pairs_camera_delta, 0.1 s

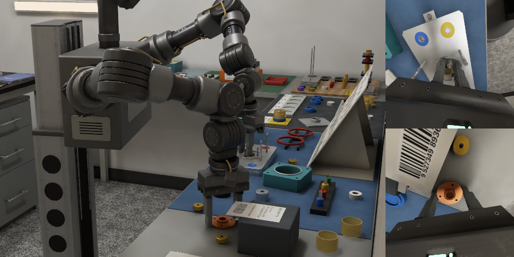R 70 212 1273, 0 96 28, -94 9 -33, 59. L 161 66 1661, 0 96 28, -64 -21 74, 21. Base. Camera 566, 0 -96 -28

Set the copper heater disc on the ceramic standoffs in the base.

R: position x=+0 y=-3 z=+0 grip=-4 | L: position x=+0 y=-3 z=-1 rotation rx=-0.1 ry=+0.0 rz=+0.0
